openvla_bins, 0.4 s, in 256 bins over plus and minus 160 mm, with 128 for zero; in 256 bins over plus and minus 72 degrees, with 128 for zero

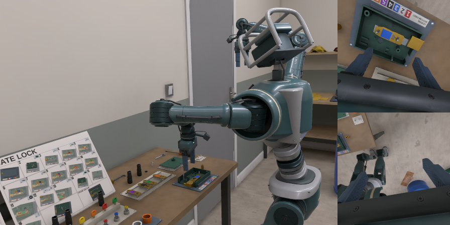R 403 -266 1583, 5 98 21, 58 -20 79, 110. L 95 238 1328, 6 97 21, -41 22 -89, 81. Base. Camera 595, -5 -98 -21

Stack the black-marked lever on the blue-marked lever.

128 128 128 128 128 128 255 57 133 115 125 67 116 187 128 128 128
